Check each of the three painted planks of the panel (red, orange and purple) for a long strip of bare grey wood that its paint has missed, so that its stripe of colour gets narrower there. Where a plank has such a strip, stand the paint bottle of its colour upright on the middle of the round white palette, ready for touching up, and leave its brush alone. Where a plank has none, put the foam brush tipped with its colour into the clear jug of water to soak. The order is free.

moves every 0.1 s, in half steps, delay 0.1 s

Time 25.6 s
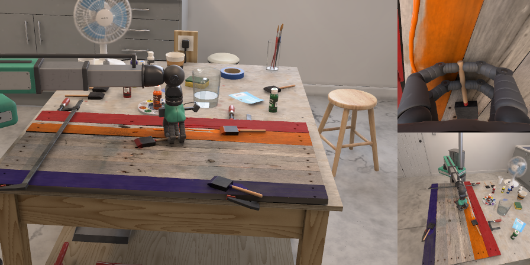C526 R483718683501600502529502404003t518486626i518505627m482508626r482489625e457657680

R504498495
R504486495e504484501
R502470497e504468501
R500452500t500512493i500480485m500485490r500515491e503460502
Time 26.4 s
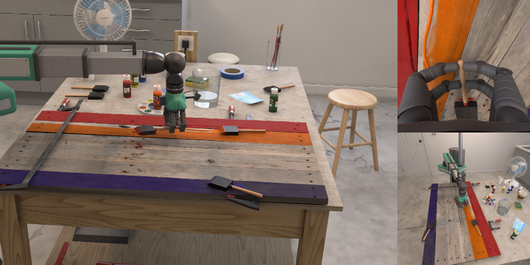C526 R483705683501600501529501404002t518487628i518505628m482508626r482489626e458643680

hold
R500496500
hold
hold
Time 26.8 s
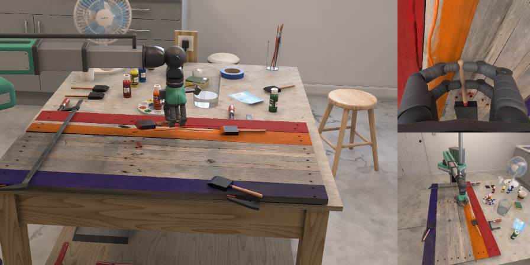C526 R483702683501600501529501404002t518487628i518505628m482508626r482489626e458641680

R503500512493502492500
R508498526486506482500m500486491
R511492541483510469500
R514484551480510460500
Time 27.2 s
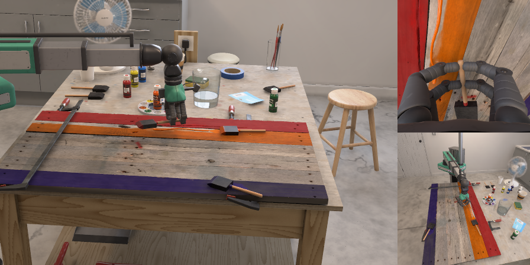C526 R485702688514599492524489404002t518487628i518505628m482508626r482489626e452641689

R516472555481508453500
R519462557485506451500
R518452559490504447500
R518442562494502445500
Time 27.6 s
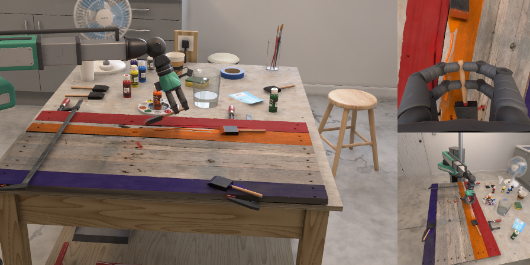C526 R490693700548585479511471405002t518487628i518505628m482508626r482489626e436641706

R519434560497498445500
R521428561499494446500
R521424564505490448500
R523426568507488452500
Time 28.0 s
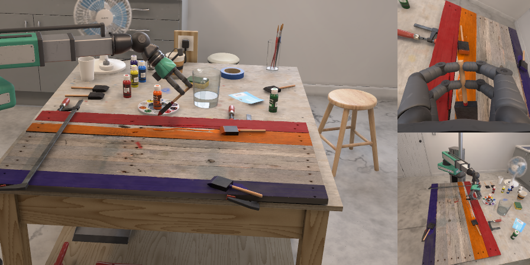C526 R496677714578559482502468405002t518487628i518505628m482508626r482489626e424641717

R526430571510486457500
R530434573512484461500t500513492m500486492
R531440574513484467500
R535448580512484471500
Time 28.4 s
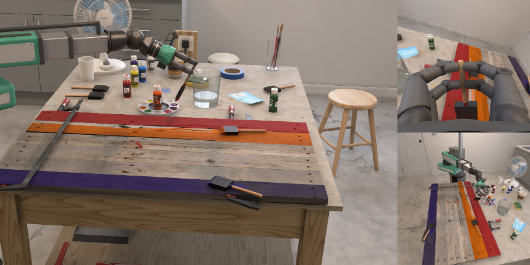C526 R502662731594535495504475403002t519487628i518506628m482508627r482489626e422641724

R535456585513484477500
R535464590513484483500
R536474591513486487500
R539482593513488493500
